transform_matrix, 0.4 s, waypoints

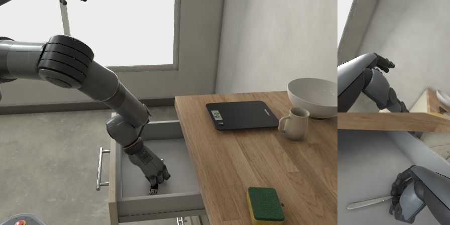R 360 -536 762, 31 6 -95, -14 -98 -11, 0, tips 15 37 106, 24 53 108, 6 44 70, -13 41 63. L 582 69 1212, 18 -92 -36, -98 -13 -17, 96, tips 17 13 122, 29 -106 124, 6 -107 125, -18 -107 121. Camera -255 -1038 1487, 69 51 -52, 61 -79 2
right matrix: 0.941 -0.137 0.309 0.360 -0.164 -0.984 0.063 -0.536 0.296 -0.111 -0.949 0.762; gripper: 0.000; thumb: 0.015 0.037 0.106; index: 0.024 0.053 0.108; middle: 0.006 0.044 0.070; ring: -0.013 0.041 0.063
left matrix: -0.110 -0.978 0.180 0.582 -0.377 -0.127 -0.917 0.069 0.920 -0.168 -0.355 1.212; gripper: 0.096; thumb: 0.017 0.013 0.122; index: 0.029 -0.106 0.124; middle: 0.006 -0.107 0.125; ring: -0.018 -0.107 0.121

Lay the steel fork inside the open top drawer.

right matrix: 0.942 -0.137 0.307 0.360 -0.165 -0.984 0.066 -0.537 0.293 -0.113 -0.950 0.758; gripper: 0.013; thumb: 0.017 0.024 0.108; index: 0.026 0.068 0.109; middle: 0.006 0.044 0.073; ring: -0.013 0.041 0.065
left matrix: -0.109 -0.978 0.180 0.583 -0.379 -0.127 -0.917 0.068 0.919 -0.168 -0.357 1.212
